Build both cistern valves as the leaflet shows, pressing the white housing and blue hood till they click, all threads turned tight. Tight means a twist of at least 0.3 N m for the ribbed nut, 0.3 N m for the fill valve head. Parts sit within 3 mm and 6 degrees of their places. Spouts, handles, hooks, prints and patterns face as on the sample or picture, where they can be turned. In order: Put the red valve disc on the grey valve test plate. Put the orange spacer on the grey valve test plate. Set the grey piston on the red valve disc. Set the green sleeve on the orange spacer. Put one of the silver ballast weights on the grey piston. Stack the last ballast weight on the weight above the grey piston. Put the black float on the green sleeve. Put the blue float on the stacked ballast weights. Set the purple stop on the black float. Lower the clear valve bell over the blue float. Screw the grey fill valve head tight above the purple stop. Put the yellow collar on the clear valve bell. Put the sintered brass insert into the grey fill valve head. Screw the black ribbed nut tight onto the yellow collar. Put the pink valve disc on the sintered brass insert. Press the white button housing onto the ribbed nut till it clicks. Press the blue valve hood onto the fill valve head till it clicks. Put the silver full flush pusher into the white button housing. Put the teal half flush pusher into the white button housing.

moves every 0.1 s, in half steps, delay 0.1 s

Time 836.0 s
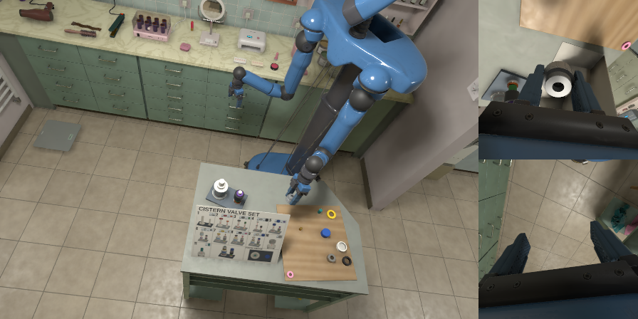C555 R541843597500600500550500414094e618807591 L601808412476592470525476406043e655803478

L394508532519482506500
L392506525520482505500
L392506519517482502500
L391506518517482499500
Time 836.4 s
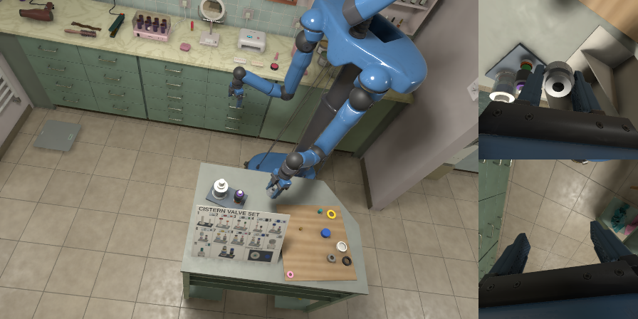C555 R541843597500600500550500414094e618807591 L578810419476595479539490408043e642798473

L399508514517484493500
L411508512519486488500
L428508511519488482500
L448508507517490478500
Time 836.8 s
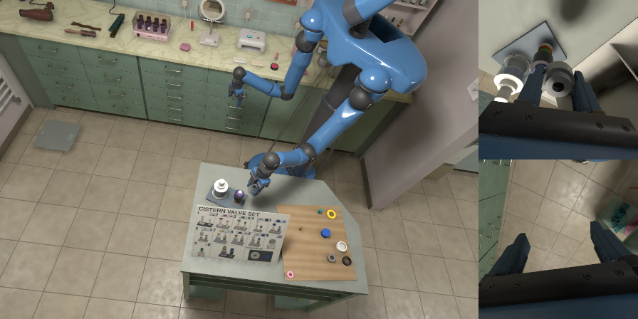C555 R541844597500600500550500414094e618807591 L558812422485598490550499413043e625787467

L465508503516492479500
L473510503510496485500
L482510502505498491500
L493508502503498497500
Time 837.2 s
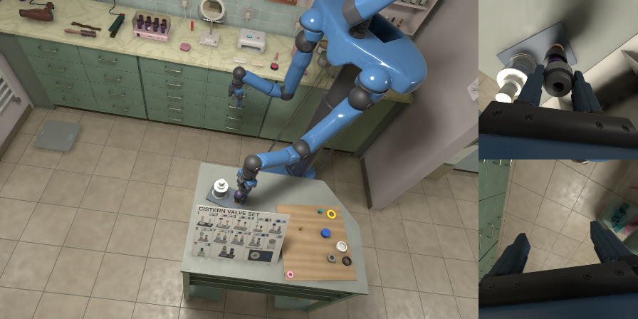C555 R541844597500600500550500414094e618807591 L550815423500600500554500416043e615777463

L497504500
L500502500
hold
hold
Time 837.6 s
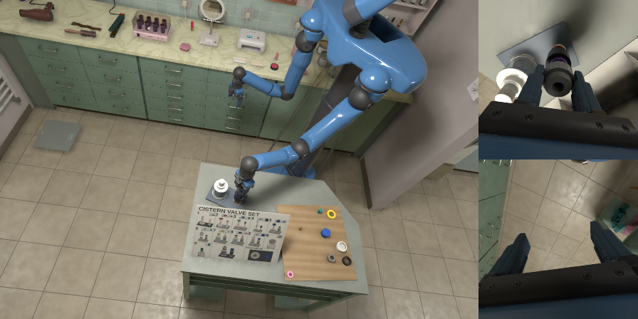C555 R541843597500600500550500414094e618807591 L549816423500600500554500416043e615777463

R498498487499498501500 L500508500
R498498472496496502500 L500518497
R497500446493494502500 L500520497
R494500422490492505500 L499518499
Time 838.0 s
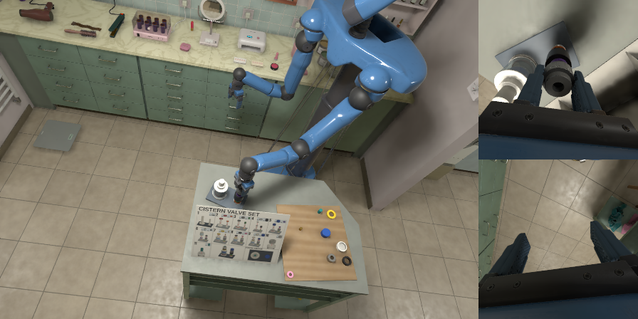C555 R541843590499600497553498415094e618807591 L549819423500600500554500416043e615777463

R492498404486488506500 L500516500
R491498396486486506500 L500512500500506500500
R491498393485488508500 L500508500500542500500
R491498390485488508500 L500508500500580500500
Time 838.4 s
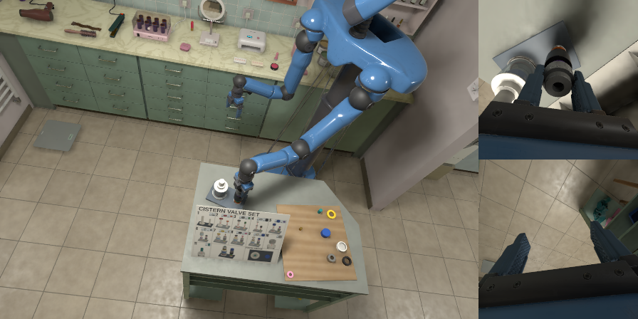C555 R539843565494599486561493421094e617807591 L549821423500600500535500406043e616777463

R489498389485486508500 L500508500500594500500
R489498389485486508500 L500508500500598500500
R489498392485488508500 L500508500500600500500
R489498392485488511500 L500508500500600500500
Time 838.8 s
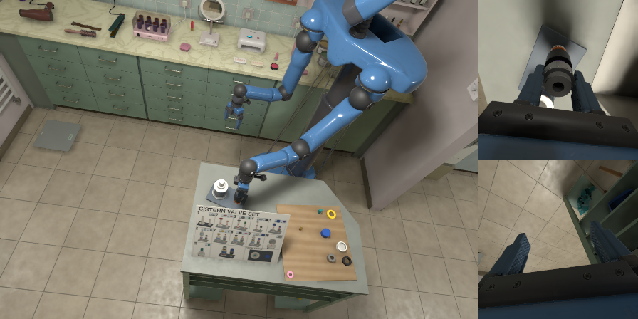C555 R537843544491597477569489428094e613806589 L549821423500600500472500404043e616777463

R489498389485488511500 L500508500500598500500
R491498390486488509500 L500508500500598500500
R489496392486488509500 L500508500500600500500
R489496389485488511500 L500508500500600500500
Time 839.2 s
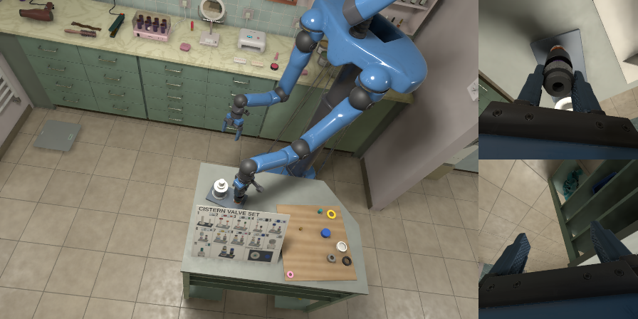C555 R535843517486593465577488437094e608806584 L549821423500600500410500457043e616778463

R491496390485488511500 L500508500500598500500
R489496392487488512500 L500508500500598500500
R489496392487488512500 L500508500500600500500
R491496390487488512500 L500508500500600500500
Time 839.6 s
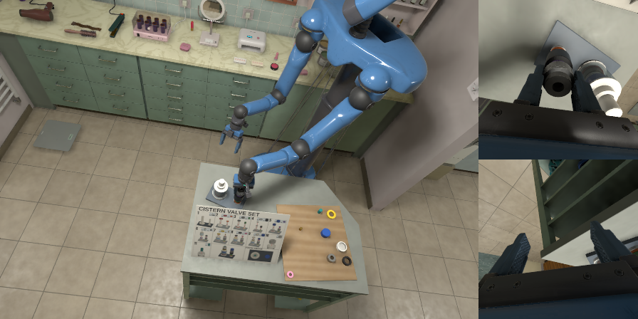C555 R534842493482587454583489445094e602804576 L549821423500600500404500529043e616778463

R489496392488488513500 L500508500500598500500
R489496392488488513500 L500508500500592500500
R489496392488490513500 L500508500500558500500
R489496392488490513500
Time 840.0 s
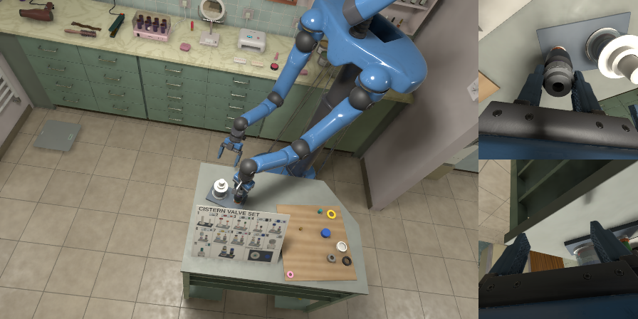C555 R532841469478581446588493453094e596800564 L549821423500600500432500573043e616778463

R491496390487490515500 L500508500500504500500
R491496393487490515500
R491500399488490513500
R492506410489492512500
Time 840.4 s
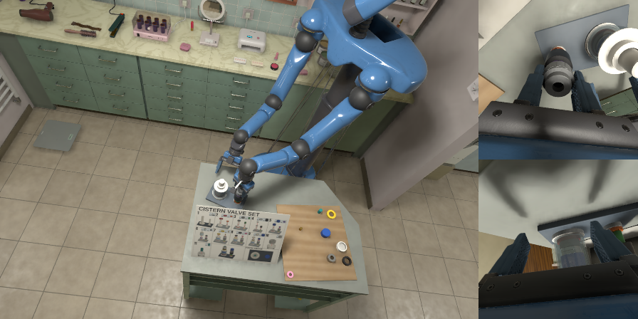C555 R531841449475574438591497460094e591793551 L549821423500600500432500574043e616778463

R494514438493494507500
R495520466496498504500
R496522486
R496520496
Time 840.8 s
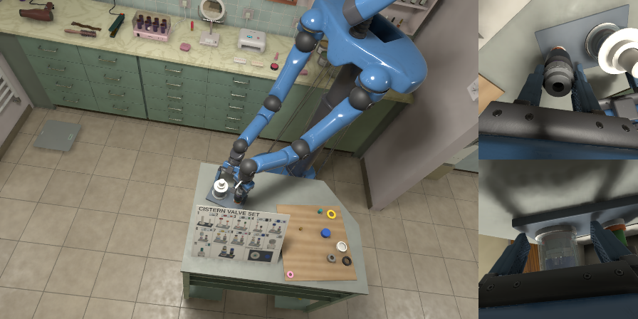C555 R530845440473571435592500462094e588787544 L549821423500600500432500574043e616778463

R497520500
R499522499500498500500
R500524500
R500524503
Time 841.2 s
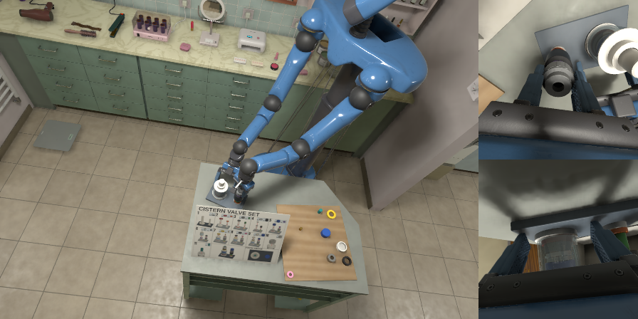C555 R530846439473569433593500462094e587787543 L549821423499600499432500574043e616778463

hold
hold
L500508500501502499510
hold
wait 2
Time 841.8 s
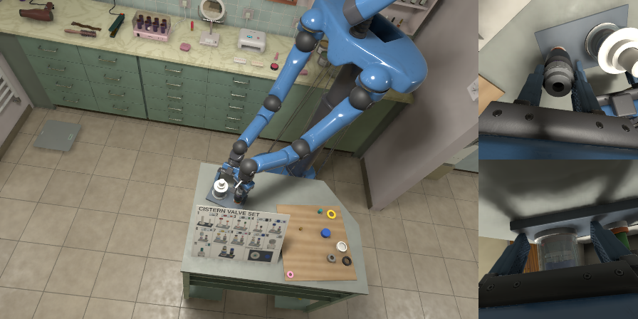C555 R530846439473569433593500462094e587787543 L549822423500600500433500574053e616778464

hold
hold
L499500499501476499500
L499502499501434499500
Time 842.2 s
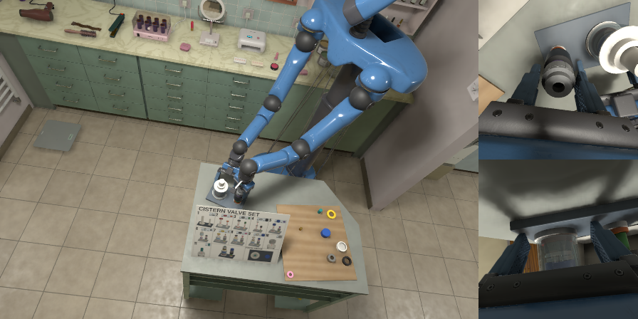C555 R530846439473569433593500462094e588787543 L549822423500600500428500569053e616778464

L497502497500406500500
L497502497500398500500
L497502497500398500500
L497502497500398500500
